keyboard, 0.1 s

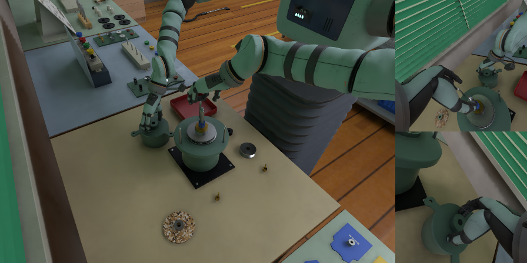R -148 612 616, 0 100 0, -53 0 -85, 52, tips 13 7 104, 20 72 105, 5 72 105. L 21 417 514, -7 95 32, 98 0 22, 36, tips 13 -6 105, 13 -72 105, 5 -37 62. Base. Camera 686, 1 73 69, 100 -2 0

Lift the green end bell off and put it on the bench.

R> r4 x1
